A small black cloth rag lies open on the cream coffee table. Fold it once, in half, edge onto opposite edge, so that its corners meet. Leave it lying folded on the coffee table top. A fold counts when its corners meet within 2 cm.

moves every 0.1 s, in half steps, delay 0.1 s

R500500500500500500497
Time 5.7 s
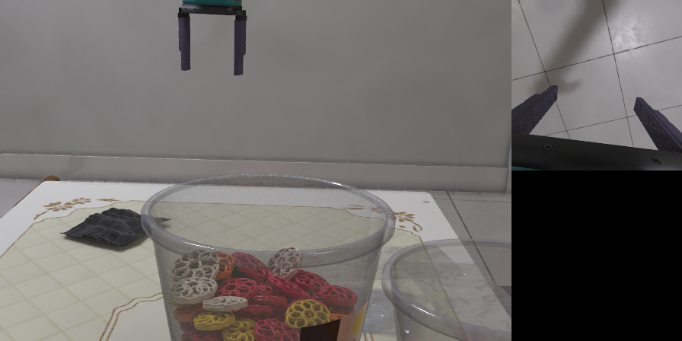C516 R477561659500600500412500547128e456488646

R498500493500502500500
R497500480500504500493
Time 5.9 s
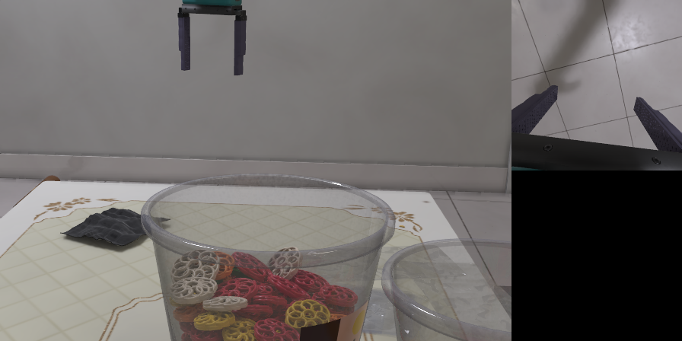C516 R477561659500600500412500547128e456488646

R497502464500508500500
R495504453500510500486
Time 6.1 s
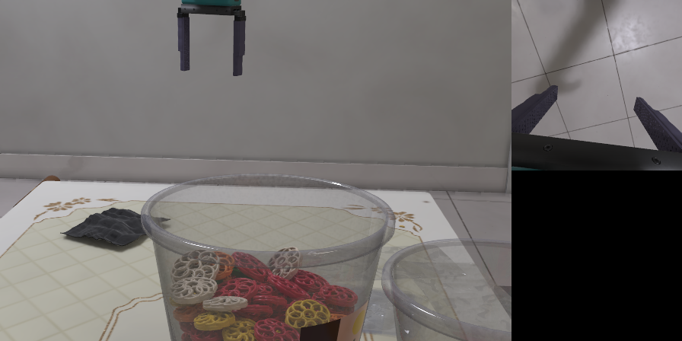C516 R477561656500600500413500549122e456488644

R492504439500514500500
R490504427500516500491
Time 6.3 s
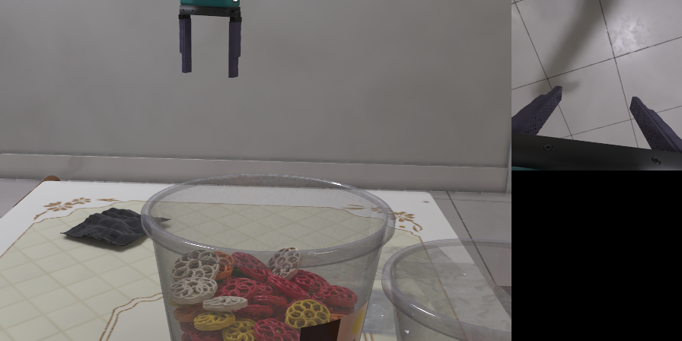C516 R476561651500600500415500552114e455489640

R489504412500520500500
R488506403500522500490
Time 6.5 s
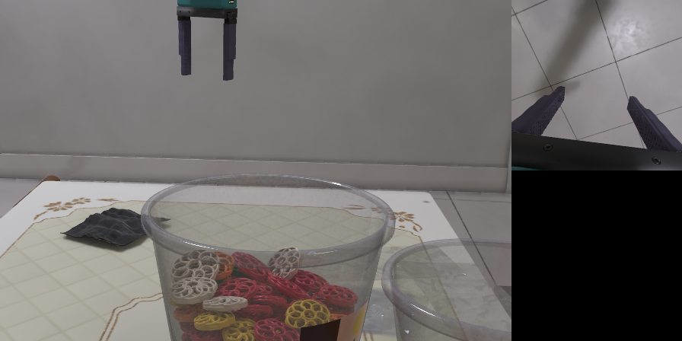C516 R475562643500600500418500558105e454489633

R488506392500524500500
R486506387499524502491
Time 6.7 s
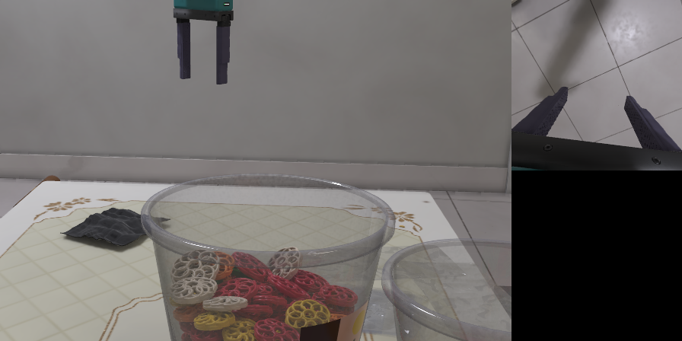C516 R474562632500600501424500564095e452489624

R486506387497526501500
R486506387498526499491
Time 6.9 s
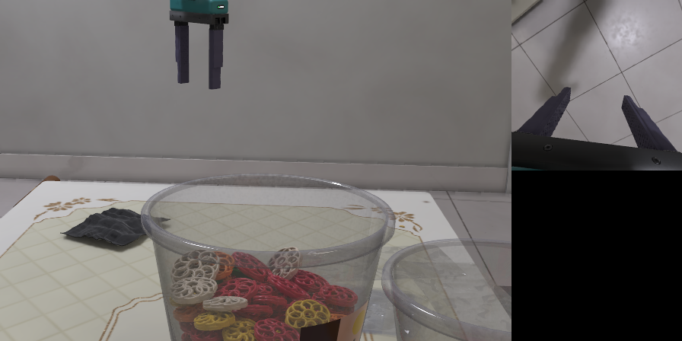C516 R473563620500600501430499571086e450490613

R486506387498526499500
R487506385500524500490
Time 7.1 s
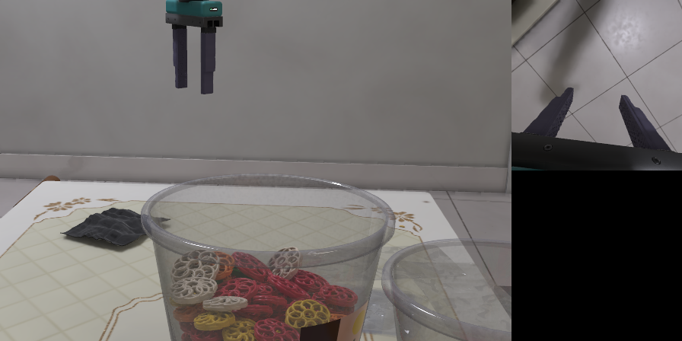C516 R471564608500600500437500577077e448490603

R486508387499524502500
R486508387497526501491
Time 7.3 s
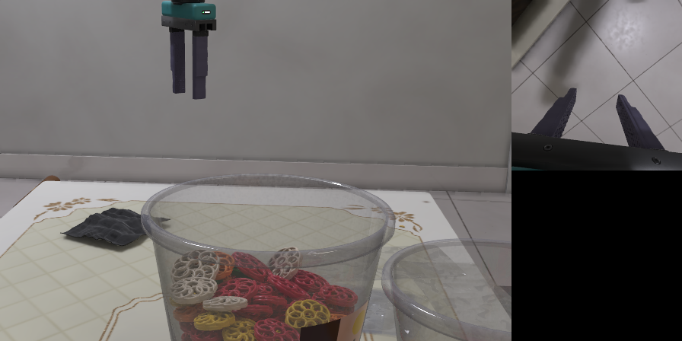C516 R470564597500600501444499583067e446491593

R486508387498526499500
R487508385498526499490
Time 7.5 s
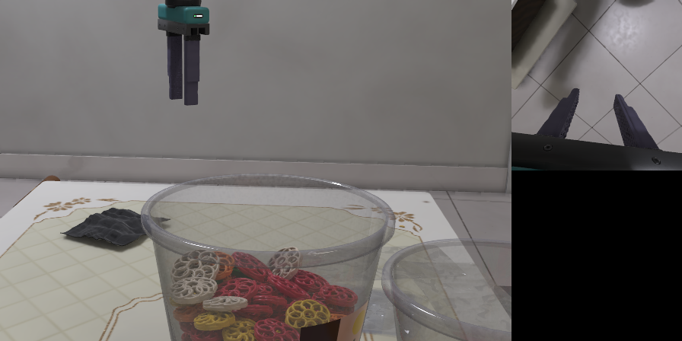C516 R468565585500600500452500588058e444492583

R487508385500524500500
R488508388499524502491
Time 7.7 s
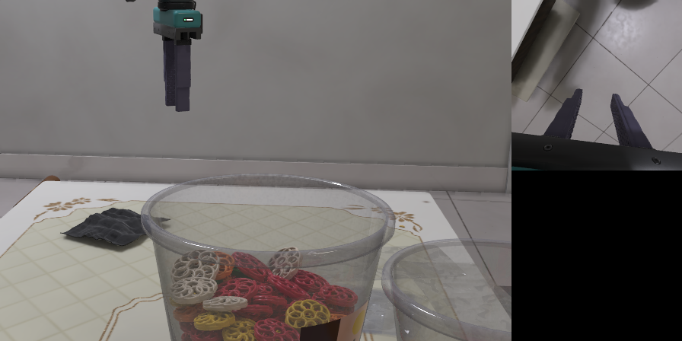C516 R467566573500600500460500592048e442492572

R486508387497526501500
R486508387498526499490
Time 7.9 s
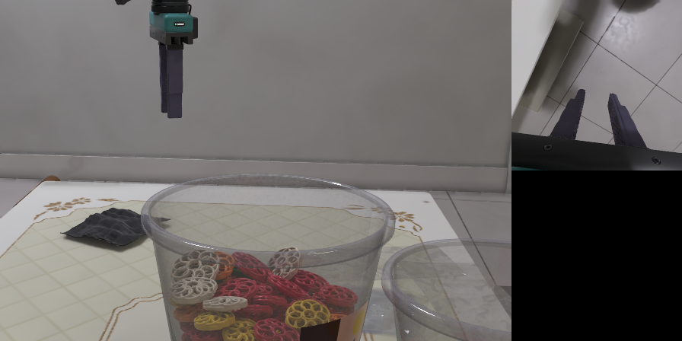C516 R465567561500600501469499595039e441493562

R486510387498526499500
R486510387498524499493
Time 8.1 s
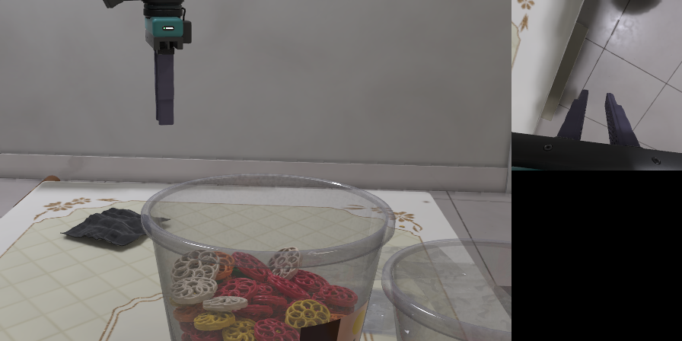C516 R464568549500600501478499598029e439494552

R486510387497524501500
R487508385499526502500
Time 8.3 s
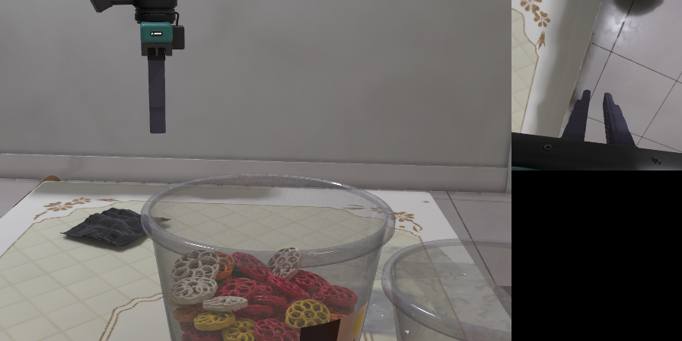C516 R462569537500600500486500599022e438494543

R487510385500526500500
R486510387498526499500
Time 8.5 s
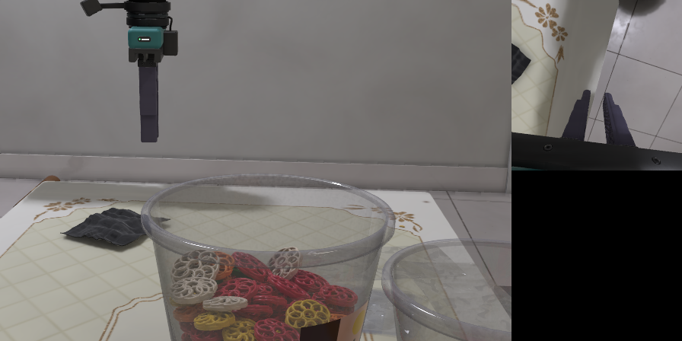C516 R461570525500600501496499600022e437495533

R486512387497526501500
R488512388497526501500
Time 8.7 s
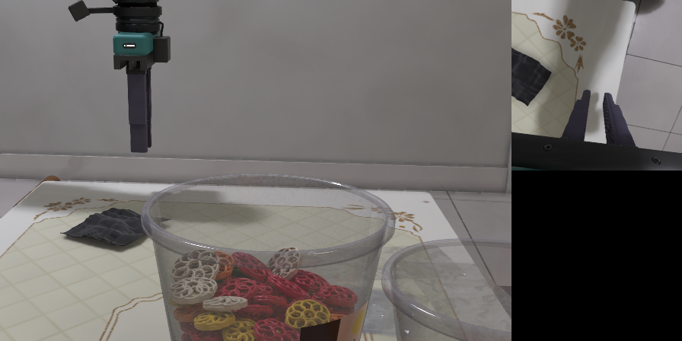C516 R459571514500600501505499600022e436496523

R486514387498524499500
R486514387498524499500
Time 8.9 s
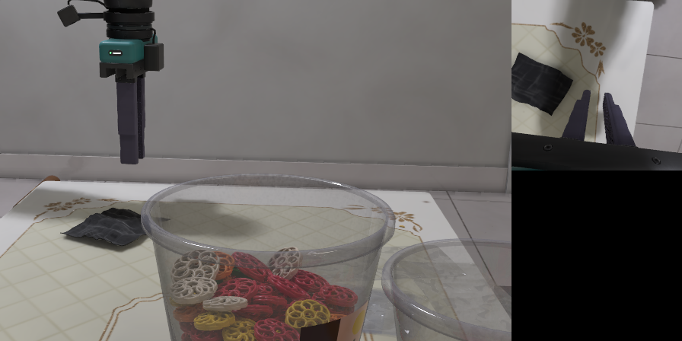C516 R458572502500600500515500599022e435497513

R487516390500524500500
R487516394499524502500
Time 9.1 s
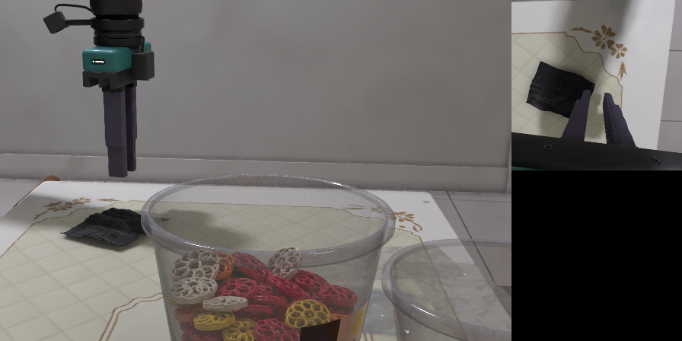C516 R456574490500600501523499597022e434499503

R487518401497522501500
R489518412498520499500
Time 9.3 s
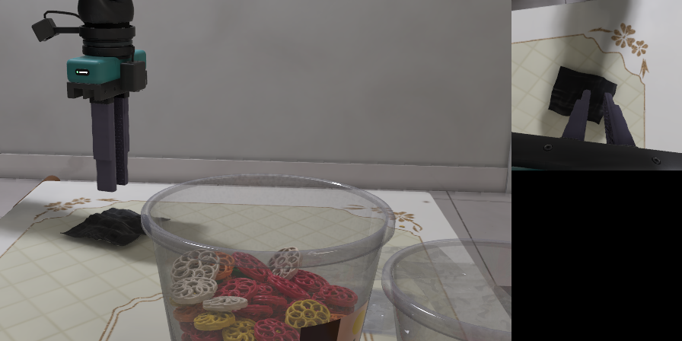C516 R455576479500600501532499595022e434500493

R490518425498518499500
R493516440498516499500
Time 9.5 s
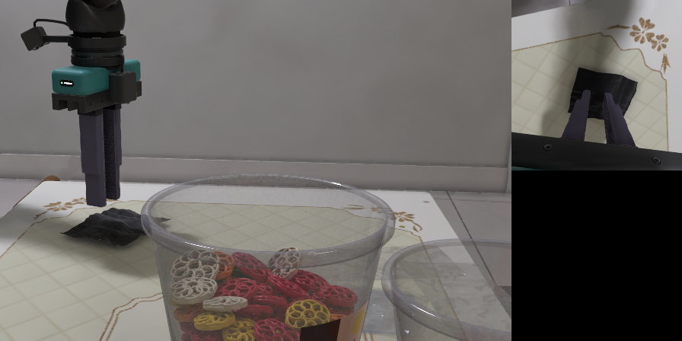C516 R454578471500600501538499592022e433502484

R494518455497512501500
R496520471500508500500
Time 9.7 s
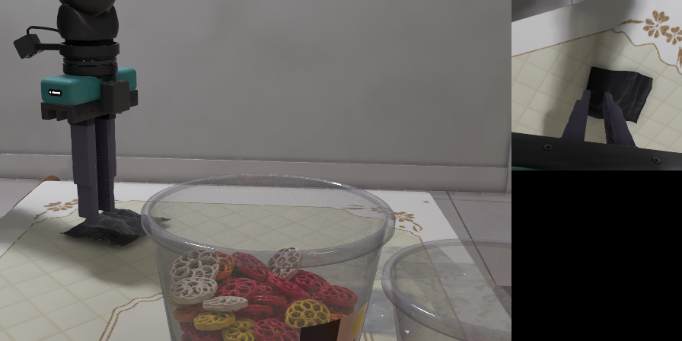C516 R453580465500600500543500590022e432504479

R498516484500504500500
hold
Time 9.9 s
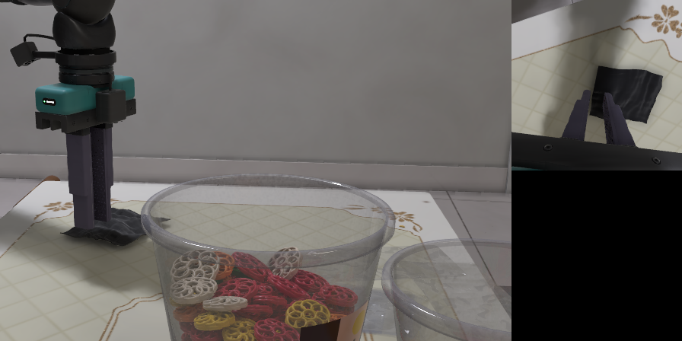C516 R452582462500600501545499589022e432506476

hold
hold
hold
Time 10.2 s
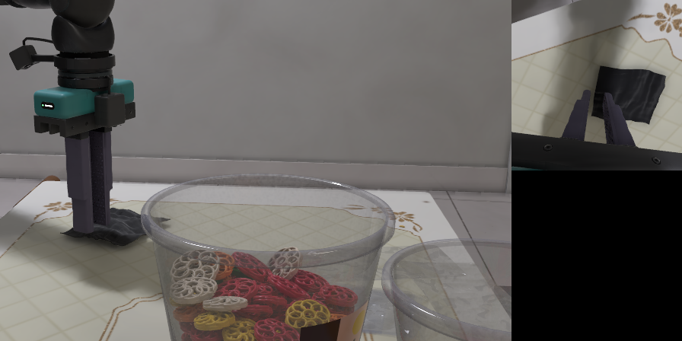C516 R452582462500600500546500589022e432507475

hold
R502502505500502500500
R503506508
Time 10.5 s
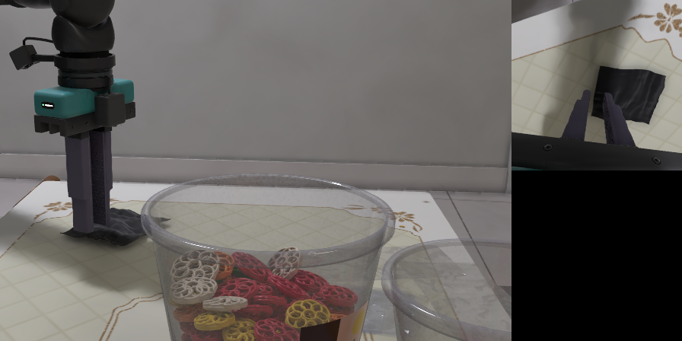C516 R452582462500600500546500589022e432507475

R503508510
R501506509500502500500
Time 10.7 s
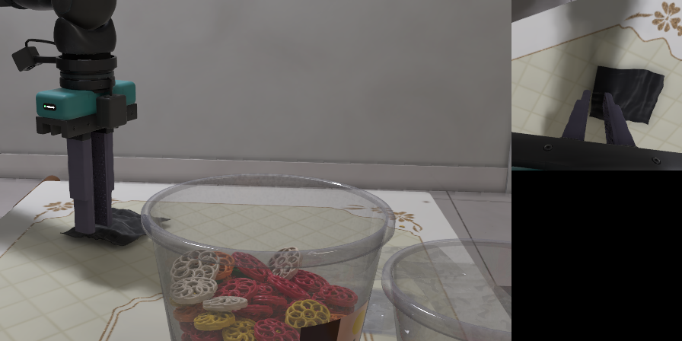C516 R453583463500600500546500589022e433507476

R501506509
R502508507
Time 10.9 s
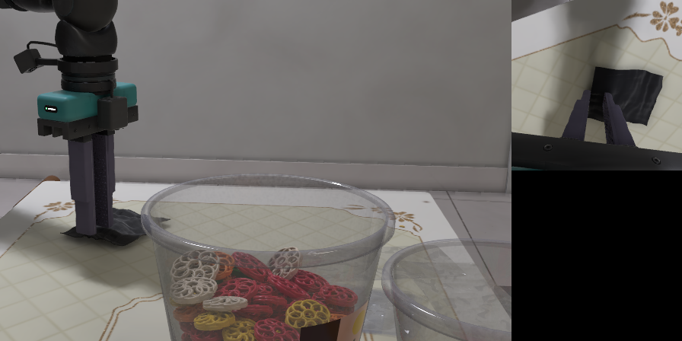C516 R453584463500600500547500588022e433508477

R500510504
R501512503
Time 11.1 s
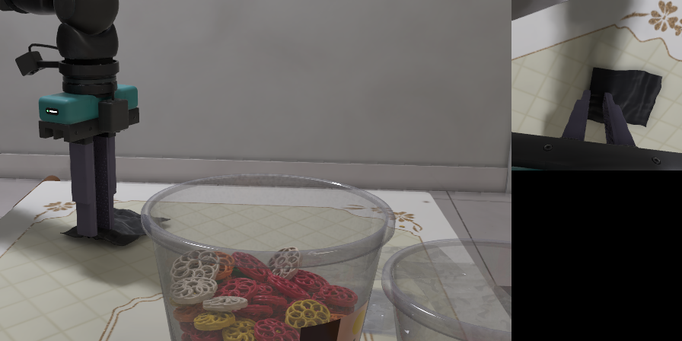C516 R453585464500600500547500588022e433508477

R499512502
R500512500
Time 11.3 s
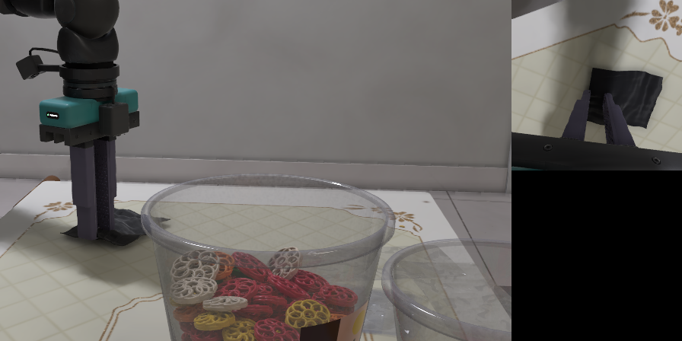C516 R453586464500600500547500588022e433509477

R500512500
R500512500
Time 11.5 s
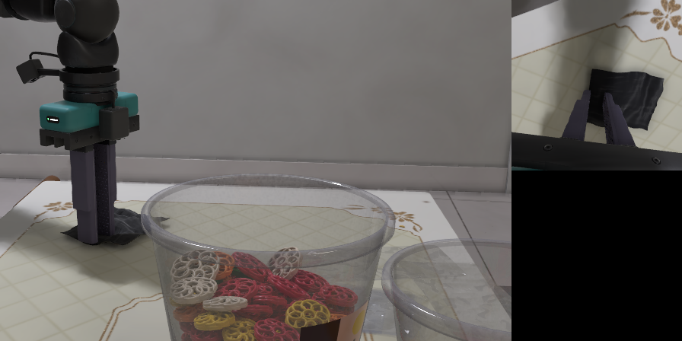C516 R453587464500600500547500588022e433510478

R500512500
R500500500
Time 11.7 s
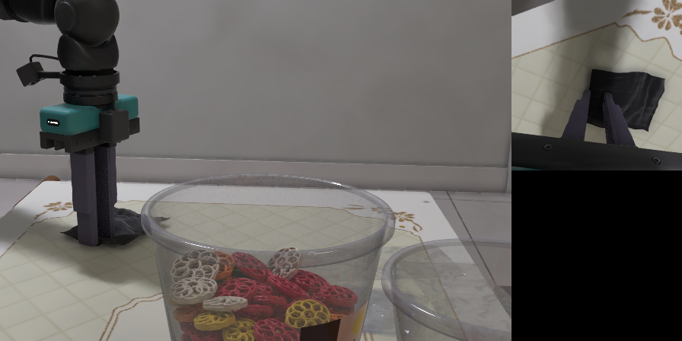C516 R453588464500600500547500588022e433511477

hold
hold
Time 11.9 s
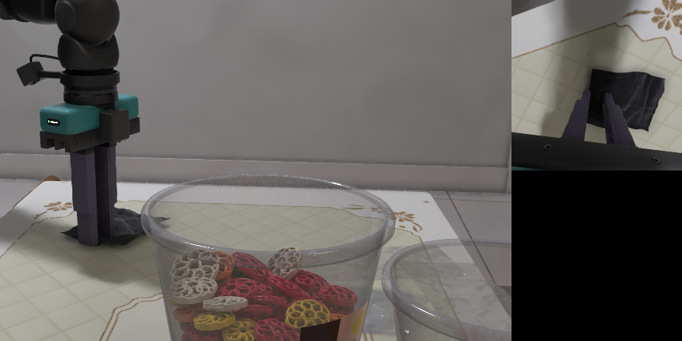C516 R453587464500600500547500588022e433511478

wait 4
R500502500
R500504500500502500494
R499504502
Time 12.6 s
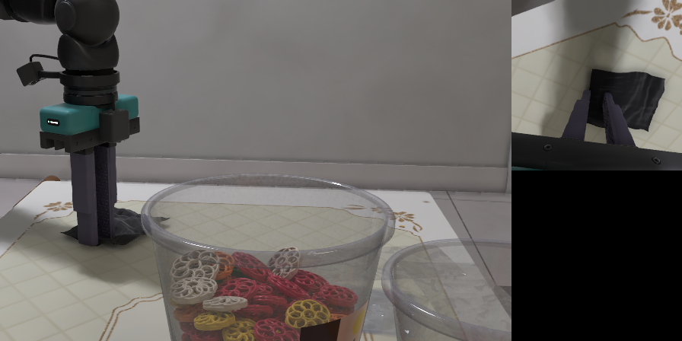C516 R453588464500600500547500588022e433511477

R501504503500500500490
hold
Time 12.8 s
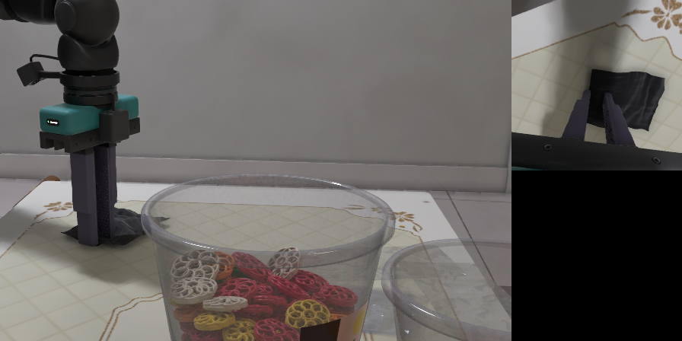C516 R453588464500600500548500588022e433511478

R502504505500500500490
R502506505500500500497
